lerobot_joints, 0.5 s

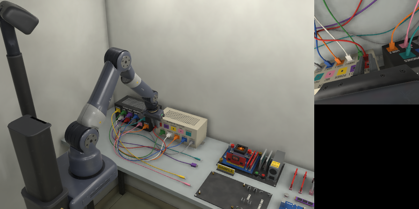R joints 6 46 90 3 29 -8, 569 -49 893, 25 0 -97, 1 100 0, 15. Torso joints 543. Base. Camera -652 -841 1825, 74 47 -48, 54 -84 -1
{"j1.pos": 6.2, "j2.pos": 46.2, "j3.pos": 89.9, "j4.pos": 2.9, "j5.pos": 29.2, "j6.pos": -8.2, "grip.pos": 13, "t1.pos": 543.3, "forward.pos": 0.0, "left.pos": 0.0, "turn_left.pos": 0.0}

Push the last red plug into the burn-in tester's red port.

{"j1.pos": 6.3, "j2.pos": 46.2, "j3.pos": 89.7, "j4.pos": 2.9, "j5.pos": 29.4, "j6.pos": -8.3, "grip.pos": 0, "t1.pos": 543.3, "forward.pos": -0.1, "left.pos": 0.0, "turn_left.pos": 0.0}
